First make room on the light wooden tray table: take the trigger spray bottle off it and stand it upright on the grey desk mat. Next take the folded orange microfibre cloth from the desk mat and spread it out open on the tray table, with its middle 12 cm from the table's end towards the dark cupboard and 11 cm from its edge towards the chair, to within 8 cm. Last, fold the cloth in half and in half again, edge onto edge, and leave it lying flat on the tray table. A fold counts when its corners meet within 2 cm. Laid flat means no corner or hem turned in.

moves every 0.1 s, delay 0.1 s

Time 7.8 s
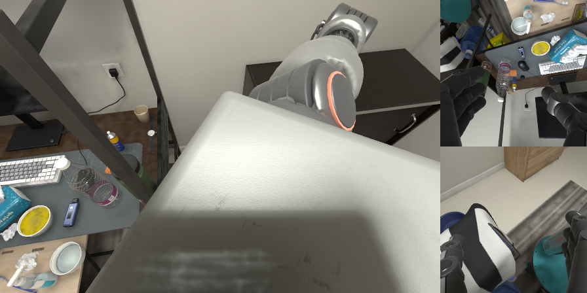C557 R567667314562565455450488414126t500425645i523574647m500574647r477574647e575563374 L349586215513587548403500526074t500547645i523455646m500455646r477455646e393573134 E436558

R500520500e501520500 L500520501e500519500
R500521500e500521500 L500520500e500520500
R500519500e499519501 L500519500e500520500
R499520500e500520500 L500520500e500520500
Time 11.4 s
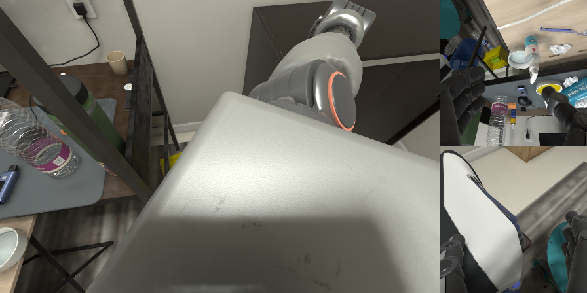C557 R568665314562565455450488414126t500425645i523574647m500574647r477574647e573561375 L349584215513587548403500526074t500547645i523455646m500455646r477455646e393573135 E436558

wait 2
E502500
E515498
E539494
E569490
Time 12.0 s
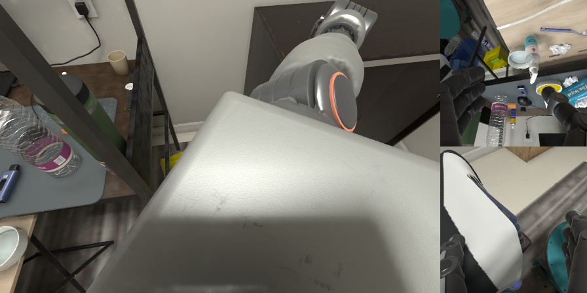C557 R569665313561565454449488415126t500425645i523574647m500574647r477574647e576561374 L349584217514587548404500527074t500547645i523455646m500455646r477455646e391573136 E437558

E600486
E626483
E645480
E657478
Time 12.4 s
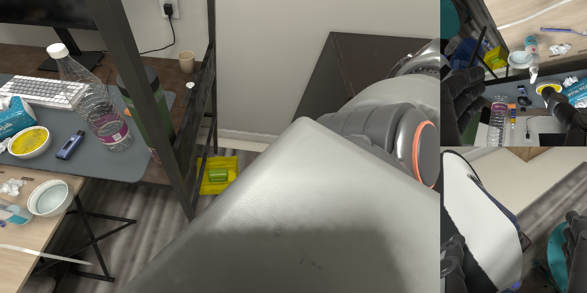C554 R593666283540565435421488439126t500425645i523574647m500574647r477574647e621562338 L353585273530587540420500560074t500547645i523455646m500455646r477455646e363574183 E459555

E661477
E657478
E645480
E625483
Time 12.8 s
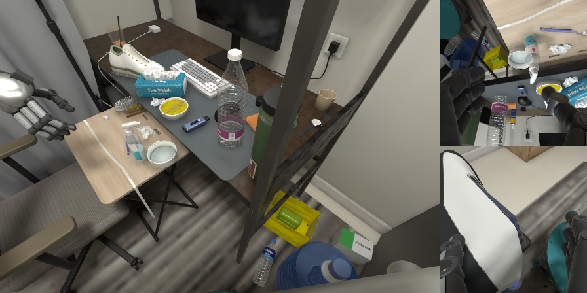C549 R604668214490565424401488503126t500425645i523574647m500574647r477574647e661564238 L412587358548587512476500597074t500547645i523455646m500455646r477455646e363576282 E498549

E598486
E566490
hold
hold
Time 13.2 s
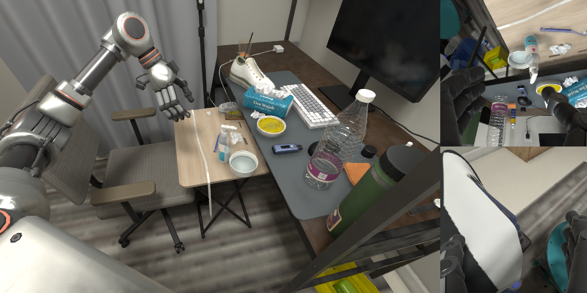C545 R584669169457565437413488548126t500425645i523574647m500574647r477574647e646565164 L480588385548587488523500597074t500547645i523455646m500455646r477455646e401577339 E525545

hold
hold
hold
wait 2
R498495497498500502500t500505500i500495500m500495500r500495500 L505509503500500499500
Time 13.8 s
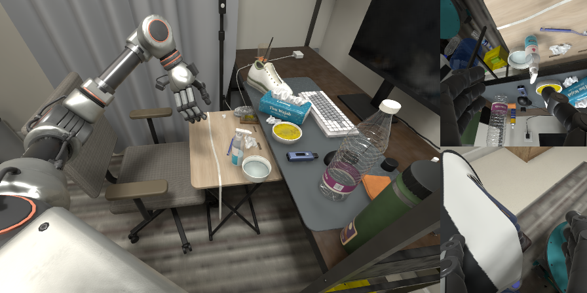C544 R581669165453565440416488553126t500425645i523574647m500574647r477574647e642565157 L488588386548587486528500596074t500547645i523455646m500455646r477455646e407577345 E528545

R496490495495500504500t500510500i500490500m500490500r500490500 L511519507499500497500
R495488494494500505500t500511500i500489500m500489500r500489500 L517529510498500495500
R495488494494500505500t500510499i500489499m500489499r500489499 L521536513498500494500
R495487494494500505500t500508499i500489499m500489499r500489499 L523539514499499494500
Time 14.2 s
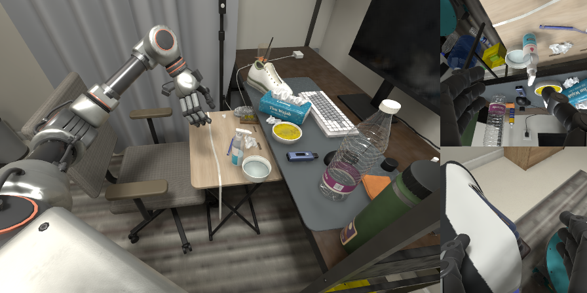C544 R579666163451559436416487553114t500433646i523564647m500564647r477564647e643565157 L492595388551584484528501596074t500547645i523455646m500455646r477455646e409581344 E528545

R495487494493500505500t500507500i500489500m500489500r500489500 L523540514499499494500
R495488494493500505500t500506500i500488500m500488500r500488500 L523540512499499494500
R495488494494500505500t500507500i500488500m500488500r500488500 L523538510499499495500
R496488494494500504500t500508500i500495500m500495500r500495500 L521533506500500496500
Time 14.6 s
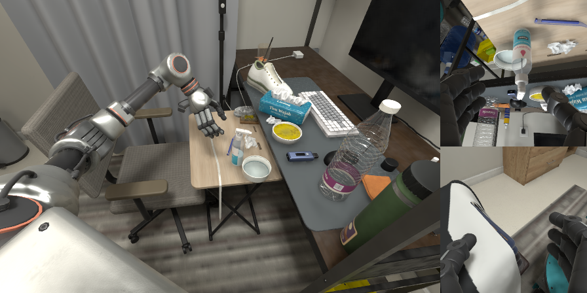C544 R577660160447549431417487554093t500441645i523551647m500551647r477551647e643565158 L503612394559579482528501596074t500547645i523455646m500455646r477455646e417590344 E528545

R496490495495500504500t500509499i500495500m500495500r500495500 L520528502
R497494497497500503500t500509499i500498500m500498500r500498500 L520526497
Rt500499500 L519524495500499500500t500497500i500503500m500503500r500503500
Rt500503500i500496500m500496500r500496500 L517521495i500502500m500502500r500502500
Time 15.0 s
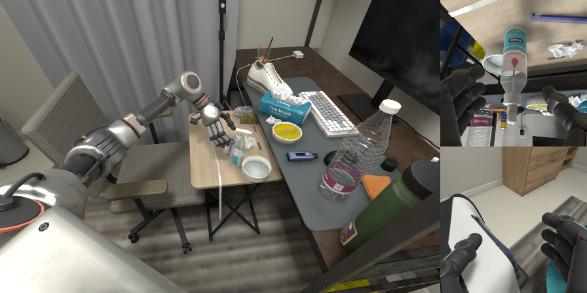C544 R576656158444542428418486555077t500450645i523544647m500544647r477544647e643565158 L512626395561577482528500596074t500547645i523455646m500455646r477455646e424596343 E528545

Rt500503500i500499500m500499500r500499500 L514518496t500493500i500504500m500504500r500504500
Ri500498500m500498500r500498500 L511515497t500499500i500501500m500501500r500501500
Rt500509500i500497500m500497500r500497500 L509511497t500495500i500503500m500503500r500503500
Rt500501500i500501500m500501500r500501500 L506506498t500499500i500501500m500501500r500501500
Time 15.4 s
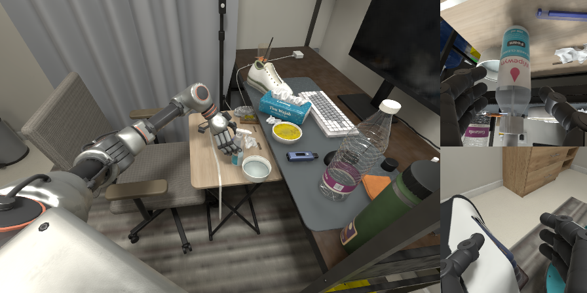C544 R575656158444541428418486555072t500452645i523542647m500542647r477542647e643565158 L518634394562577482528500596067t500543645i523458646m500458646r477458646e428599342 E528545

Rt500502500 Lt500499500
Lt500501500
L499500500t500497500i500503500m500503500r500503500
Lt500495500i500505500m500505500r500505500
Li500505500m500505500r500505500
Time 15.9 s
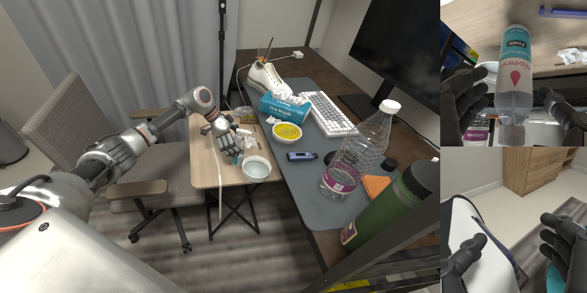C544 R576656158444541428418486555070t500455645i523543646m500543646r477543646e643565158 L520635393562577482527500596065t500542645i523459646m500459646r477459646e429600342 E528545

Lt500495500i500505500m500505500r500505500
Lt500495500i500505500m500505500r500505500
Lt500495500i500505500m500505500r500505500
Lt500495500i500505500m500505500r500505500
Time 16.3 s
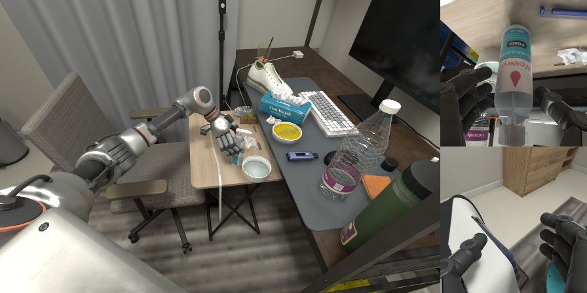C544 R575656158444541428418486555070t500455645i523543646m500543646r477543646e643565158 L520635393562577482527500596054t500536645i523465647m500465647r477465647e429600342 E528545

Lt500495500i500505500m500505500r500505500
Lt500495500i500505500m500505500r500505500
Lt500495500i500505500m500505500r500505500
Lt500499500i500505500m500501500r500505500
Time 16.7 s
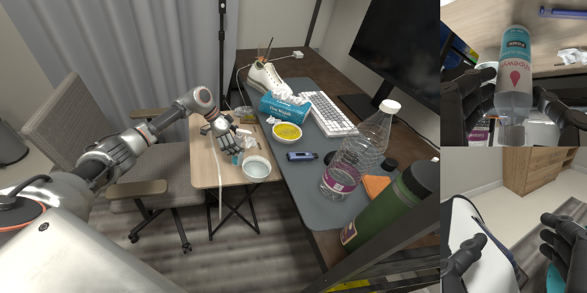C544 R575656158444541428418486555070t500455645i523543646m500543646r477543646e643565158 L519635393562577482527500596044t500531645i523470647m500470647r477470647e429600342 E528545

Li500505500r500505500
Li500500499r500505500
Li500499500r500505500
Lr500505500
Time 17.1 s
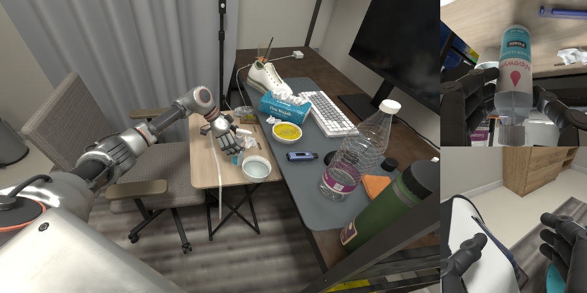C544 R575656158444541428418486555070t500455645i523543646m500543646r477543646e643565158 L519635393562577482527500596043t500532645i523473647m500470647r477476647e429600342 E528545

Lr500505500
Lr500505500
Lr500501500
Lt500495498i500502499m500503499r500501499
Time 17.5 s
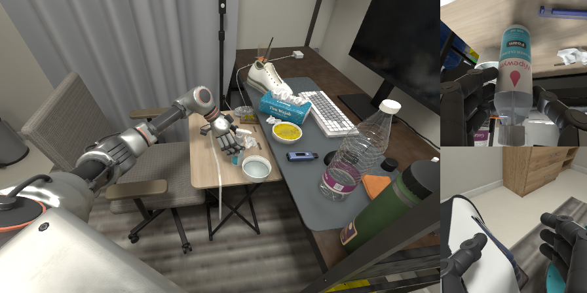C544 R575656158444541428418486555070t500455645i523543646m500543646r477543646e643565158 L520635393562577482527500596044t500532645i523472647m500470647r477480647e429600342 E528545

Lt500491498i500504499m500505499r500502499
Lt500489497i500505499r500504498
Lt500491498m500505499
Li500505499m500506499r500505499
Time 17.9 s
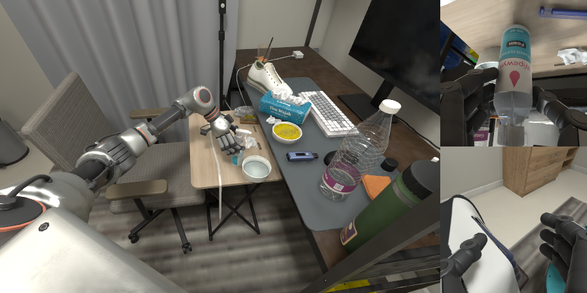C544 R575656158444541428418486555070t500455645i523543646m500543646r477543646e643565158 L519635393562577482527500596041t500530645i523473646m500471646r477480646e429600342 E528545

hold
hold
L500488500
L501474500
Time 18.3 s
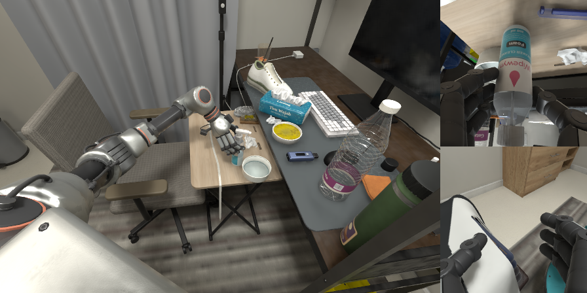C544 R575656158444541428418486555070t500455645i523543646m500543646r477543646e643565158 L519635393562577482527500596041t500529645i523473646m500471646r477481646e429600342 E528545

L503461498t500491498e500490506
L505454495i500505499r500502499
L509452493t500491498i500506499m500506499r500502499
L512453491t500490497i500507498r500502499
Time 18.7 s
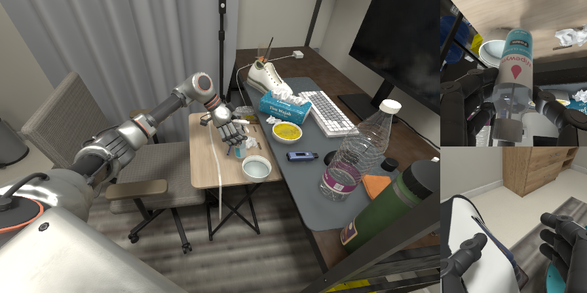C544 R575655158444541428418486555070t500455645i523543646m500543646r477543646e643565158 L521620392562577483527500596038t500528644i523473646m500472646r477485646e429595345 E528545

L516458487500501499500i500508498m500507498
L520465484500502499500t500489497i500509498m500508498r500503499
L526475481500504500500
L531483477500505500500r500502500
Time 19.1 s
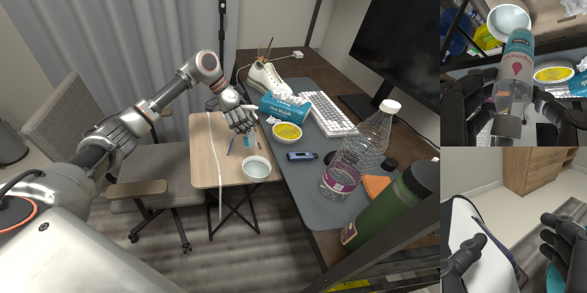C544 R576655158444541428418486555070t500455645i523543646m500543646r477543646e643565158 L527602387562577482528499596037t500527644i523473646m500473646r477487645e432589349 E528545

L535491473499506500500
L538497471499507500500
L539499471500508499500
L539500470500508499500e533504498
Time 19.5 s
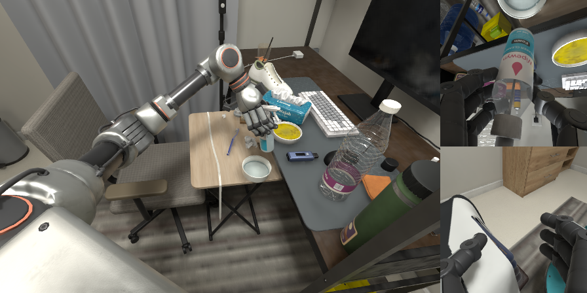C544 R576655158444541428418486555070t500455645i523543646m500543646r477543646e643565158 L542598376559577476537500593036t500527644i523473646m500473646r477488645e444588351 E528545

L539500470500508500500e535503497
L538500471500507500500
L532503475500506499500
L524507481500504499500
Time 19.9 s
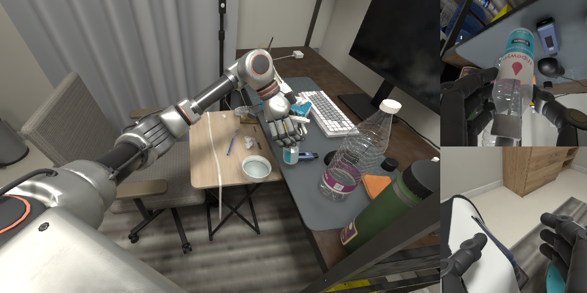C544 R575655158444541428418486555070t500455645i523543646m500543646r477543646e643565158 L559598363556577469547500588036t500527644i523473646m500473646r477488645e458588350 E528545

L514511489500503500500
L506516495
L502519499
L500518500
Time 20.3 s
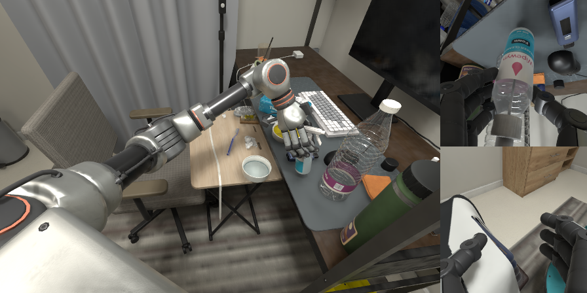C544 R575655158444541428418486555070t500455645i523543646m500543646r477543646e643565158 L567603357555577467552500586036t500527644i523473646m500473646r477488645e464590348 E528545

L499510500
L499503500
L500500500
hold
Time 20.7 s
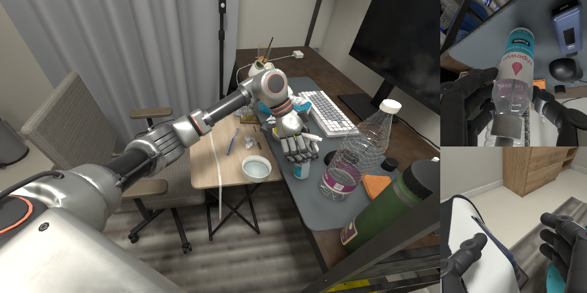C544 R575655158444541428418486555070t500455645i523543646m500543646r477543646e643565158 L567608357555576467552500586036t500527644i523473646m500473646r477488645e463593347 E528545

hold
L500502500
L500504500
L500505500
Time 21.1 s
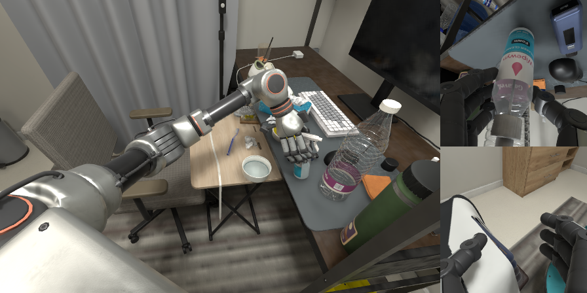C544 R576655158444541428418486555070t500455645i523543646m500543646r477543646e643565158 L567608357555576467552500586036t500527644i523473646m500473646r477488645e463593347 E528545

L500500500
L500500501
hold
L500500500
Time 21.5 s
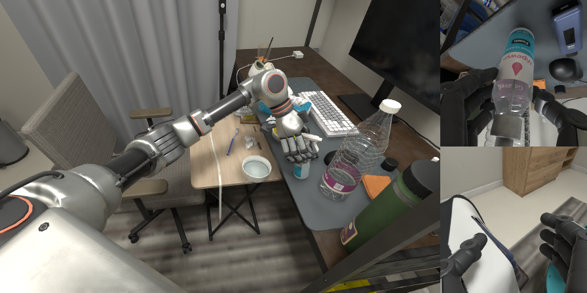C544 R575655158444541428418486555070t500455645i523543646m500543646r477543646e643565158 L567608357555576467552500586036t500527644i523473646m500473646r477488645e463593347 E528545

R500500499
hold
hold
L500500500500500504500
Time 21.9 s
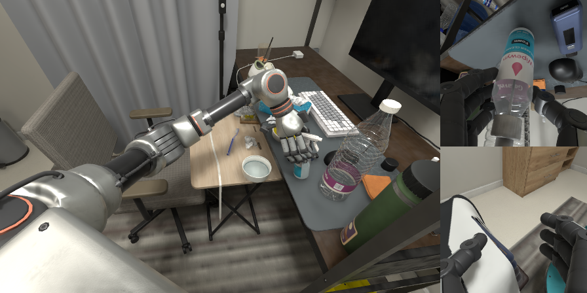C544 R575655158444541428418486555070t500455645i523543646m500543646r477543646e643565158 L567608357555576467552500586036t500527644i523473646m500473646r477488645e463593347 E528545

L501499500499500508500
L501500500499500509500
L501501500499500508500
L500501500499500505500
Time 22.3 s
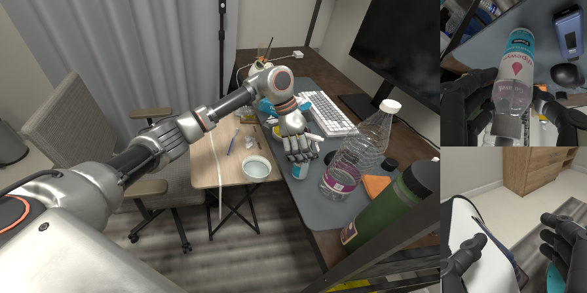C544 R575655158444541428418486555070t500455645i523543646m500543646r477543646e643565158 L567608357548581466552506585036t500527644i523473646m500473646r477488645e466589348 E528545

Lt500493499i500508499m500506499
Lt500498500i500502500m500502500
Lt500501500i500499500m500499500r500499500
L500502500t500501500i500498500m500499500r500498500
